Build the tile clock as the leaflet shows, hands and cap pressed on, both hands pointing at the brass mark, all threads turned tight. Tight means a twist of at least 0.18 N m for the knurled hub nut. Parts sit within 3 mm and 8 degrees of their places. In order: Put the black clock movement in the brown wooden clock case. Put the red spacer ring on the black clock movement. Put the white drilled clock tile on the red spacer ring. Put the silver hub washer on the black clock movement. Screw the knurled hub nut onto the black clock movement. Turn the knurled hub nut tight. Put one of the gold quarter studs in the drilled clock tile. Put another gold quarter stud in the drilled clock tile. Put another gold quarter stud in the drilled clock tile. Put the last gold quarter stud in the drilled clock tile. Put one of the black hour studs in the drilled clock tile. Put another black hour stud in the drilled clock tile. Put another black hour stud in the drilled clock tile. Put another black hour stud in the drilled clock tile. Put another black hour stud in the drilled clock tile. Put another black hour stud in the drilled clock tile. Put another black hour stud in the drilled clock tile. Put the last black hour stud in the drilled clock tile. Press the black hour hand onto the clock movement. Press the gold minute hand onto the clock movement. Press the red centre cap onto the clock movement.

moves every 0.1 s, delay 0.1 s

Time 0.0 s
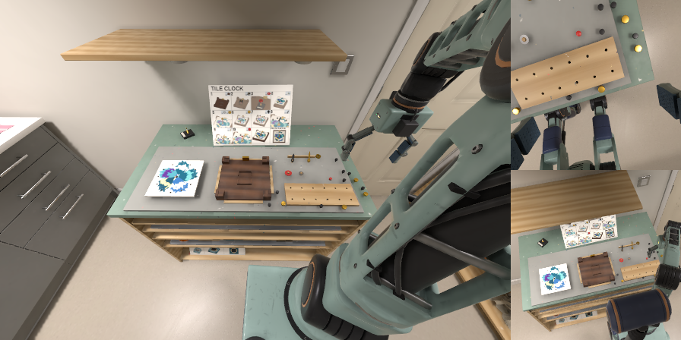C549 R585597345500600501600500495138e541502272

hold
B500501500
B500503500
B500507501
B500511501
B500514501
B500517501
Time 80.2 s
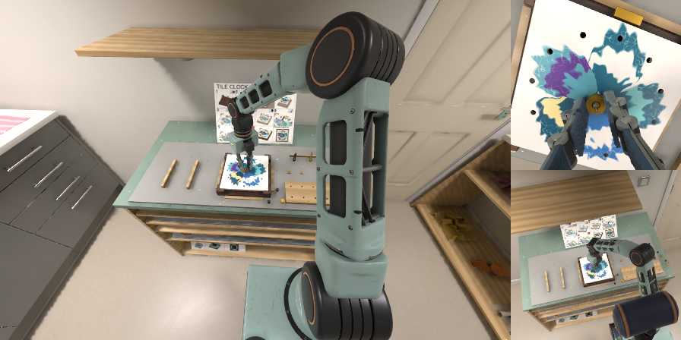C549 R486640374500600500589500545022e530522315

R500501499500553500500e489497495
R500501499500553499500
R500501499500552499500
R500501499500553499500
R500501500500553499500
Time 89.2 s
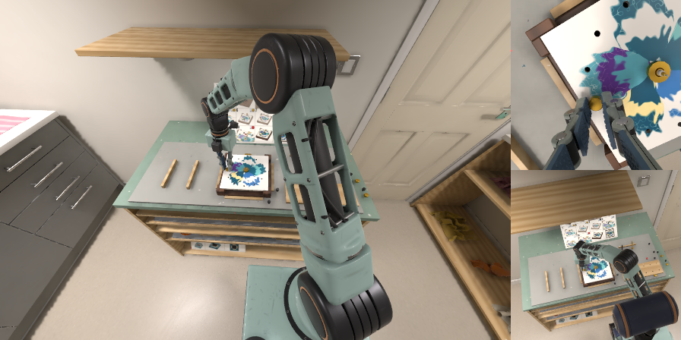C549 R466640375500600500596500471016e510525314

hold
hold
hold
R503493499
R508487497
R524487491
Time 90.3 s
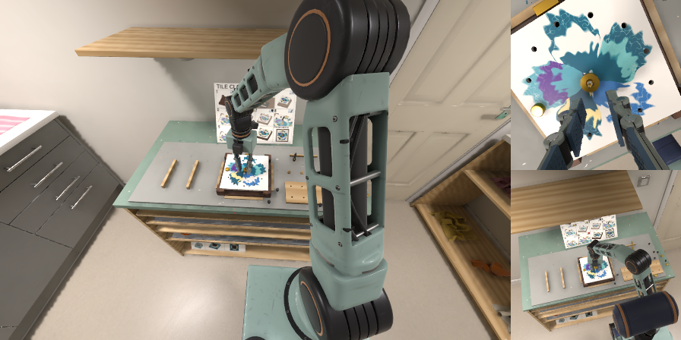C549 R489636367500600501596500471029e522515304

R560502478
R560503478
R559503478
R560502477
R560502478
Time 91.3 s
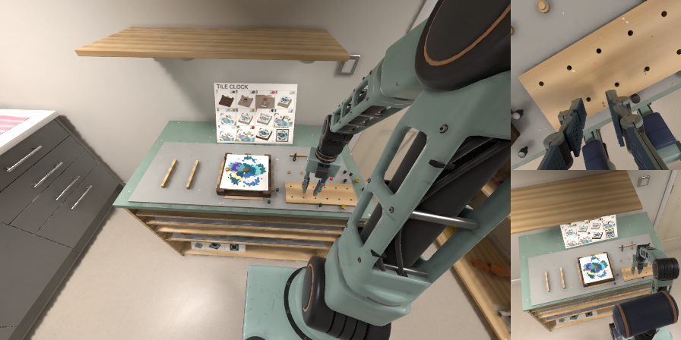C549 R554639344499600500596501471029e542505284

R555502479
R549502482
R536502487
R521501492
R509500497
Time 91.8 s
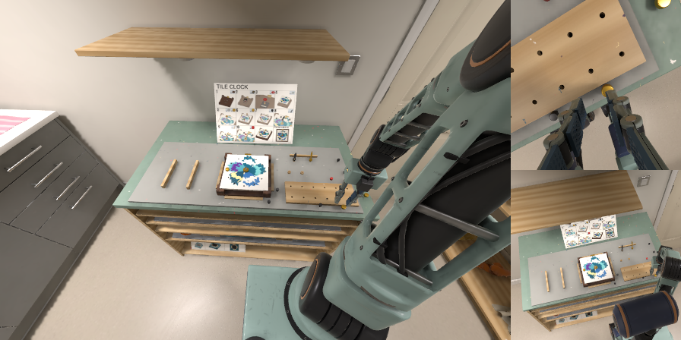C549 R582640334499600500596501471029e550506283

hold
R500500500
hold
R500501500
R501507501e508503504
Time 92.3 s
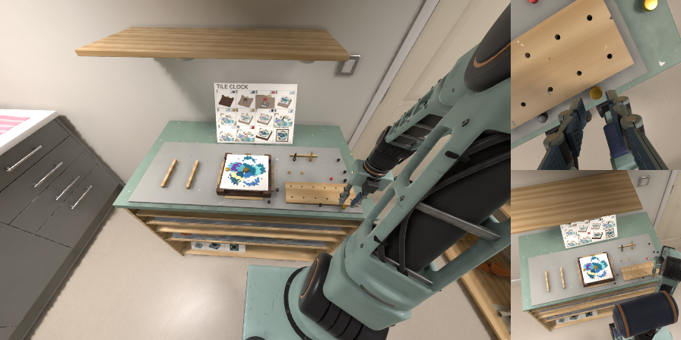C549 R584640333500600500596500471029e550506283

R502514502e511505509
R502517502
R500516501
R500509500
hold
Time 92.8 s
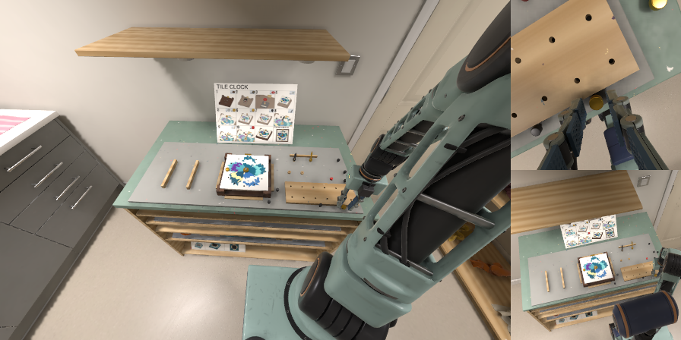C549 R585647334500600500596500471029e555509287

R500500500
R500500500500500500480
hold
hold
hold
hold
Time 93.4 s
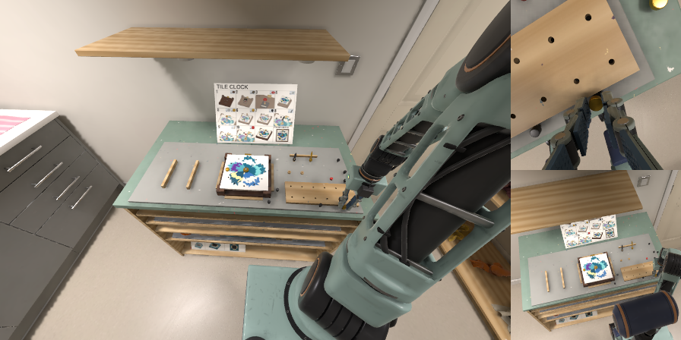C549 R585647334500600500596500471018e555509288

hold
hold
hold
R498492501
R494484504
R481477512
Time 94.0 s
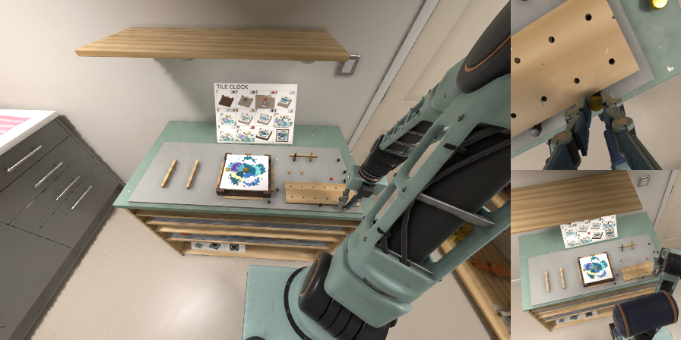C549 R584646334500600500596500471016e554508287

R467474522
R454480530
R447489534
R445497536
R445499537
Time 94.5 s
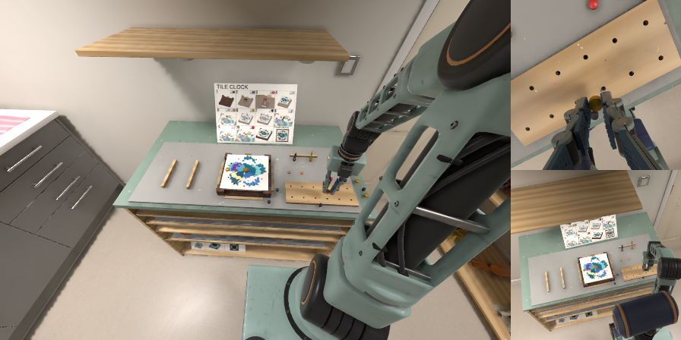C549 R568636344501600500596499471016e545506285

R444500536
R444500536
R444501537
R444501536
R445500536
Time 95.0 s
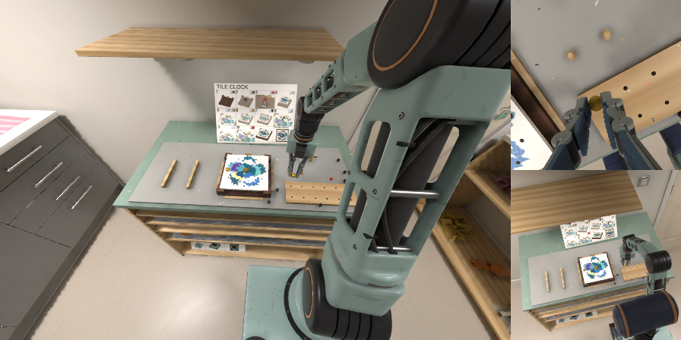C549 R534635366500600499596499471016e538511298

R445500536
R445500536
R445500536
R448500533
R454501530
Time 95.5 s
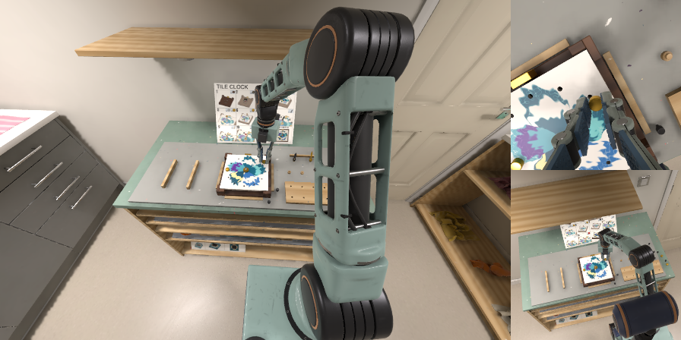C549 R504635385500600499596499471016e526521314

R467501522
R479500514
R490499506
hold
R501500500
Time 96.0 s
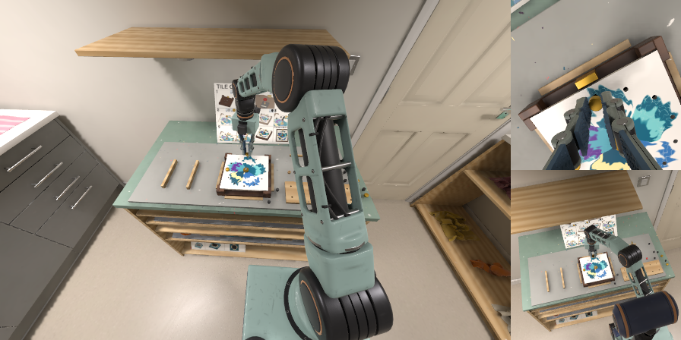C549 R488635395500600499596500471016e518530321

hold
hold
R500500500
R500501500
R500503500
R500505500
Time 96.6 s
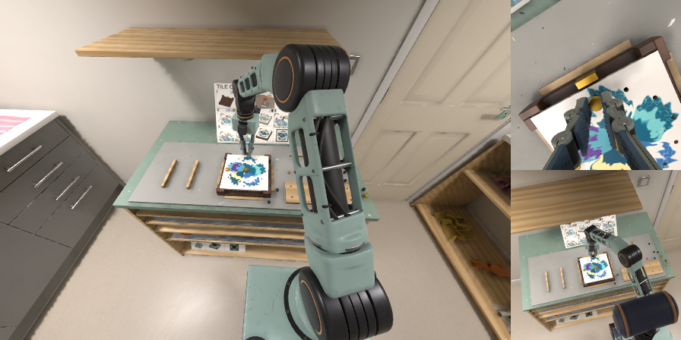C549 R488636395500600500596500471016e518530321

R500507500
R500508500
R500509500
R500507500
hold
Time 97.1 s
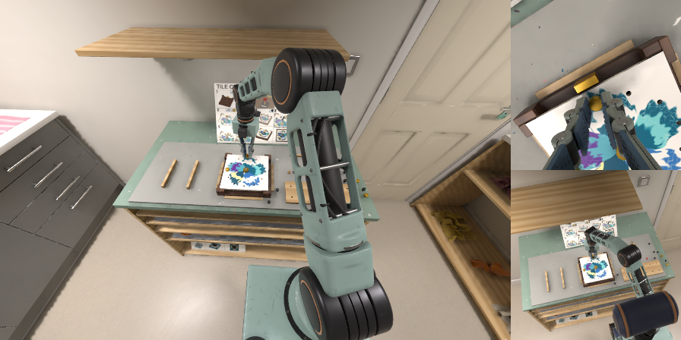C549 R488640395500600499596500471016e518531323

hold
R500500500500500500513
hold
hold
hold
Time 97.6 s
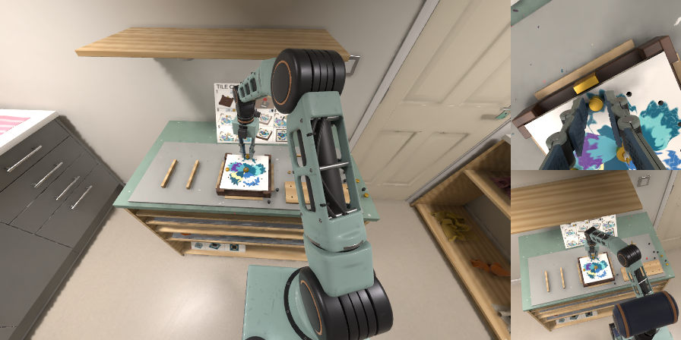C549 R488640395500600499596500471029e518531323

hold
hold
R503493499
R509487498
R526487494
R543493490e524485488
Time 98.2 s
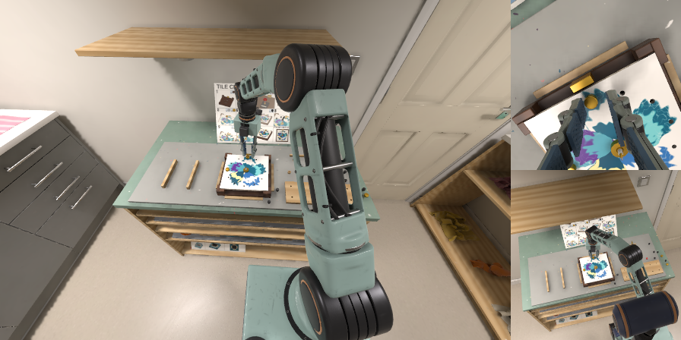C549 R491637394500600500596500472029e519530322

R555499488e529485487
R560503486500500500500e528486487
R563504486
R564504485
R563504485
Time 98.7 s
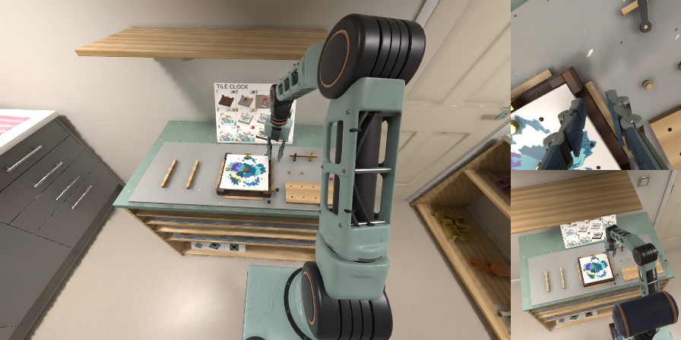C549 R519637388500600500596500471029e533521315

R563504485
R562504486
R562504486
R562504486
R563504486
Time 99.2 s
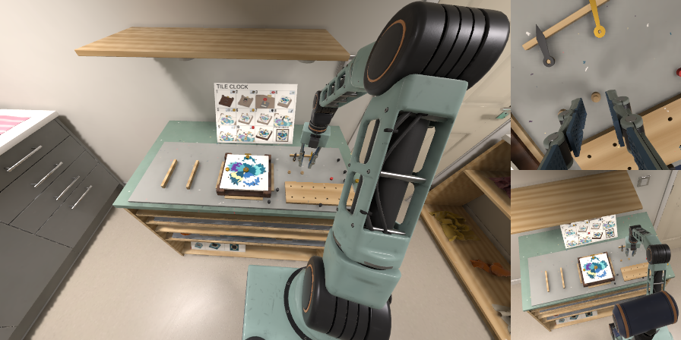C549 R557639380500600500596500471029e547518309

R562505486
R563504486
R563504485
R562504485
R558504487
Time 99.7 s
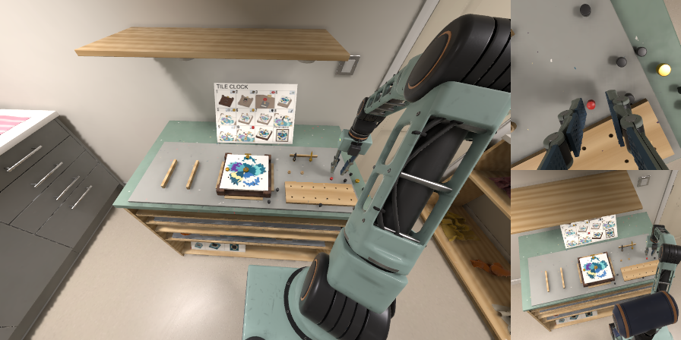C549 R588641373500600500596500471029e561521307

R552504489
R537503491
R523501495
R510500498
R503500499
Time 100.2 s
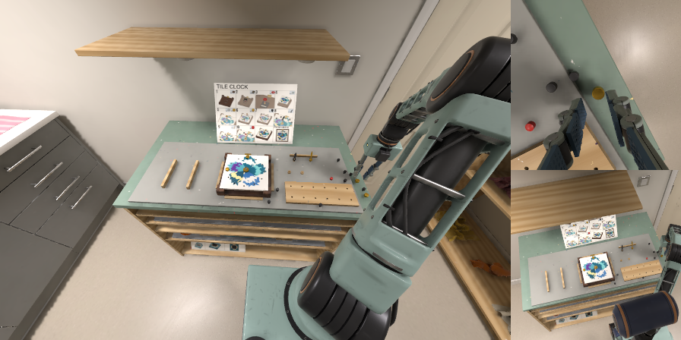C549 R612643368500600500596500471029e572525306

hold
R500500500
R500501501
R501507501
R501513501
R501516501
